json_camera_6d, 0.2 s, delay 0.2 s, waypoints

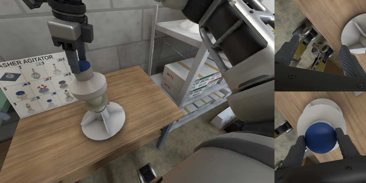R -182 -88 317, -23 68 69, -7 -72 69, 56. L -332 82 207, 0 70 71, 44 -64 63, 76. Base. Camera 516, 0 -71 -71
{"right": {"position": [-0.182, -0.088, 0.317], "rotation": [-0.970, -0.108, -0.217, -0.073, -0.723, 0.687], "gripper": 0.056}, "left": {"position": [-0.332, 0.082, 0.207], "rotation": [-0.896, -0.316, 0.311, 0.443, -0.636, 0.632], "gripper": 0.076}, "base": [0.000, 0.000, 0.000]}

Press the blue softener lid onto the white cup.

{"right": {"position": [-0.182, -0.088, 0.318], "rotation": [-0.972, -0.102, -0.211, -0.074, -0.720, 0.690], "gripper": 0.046}, "left": {"position": [-0.332, 0.082, 0.208], "rotation": [-0.896, -0.311, 0.316, 0.443, -0.631, 0.637], "gripper": 0.076}, "base": [0.000, 0.000, 0.000]}
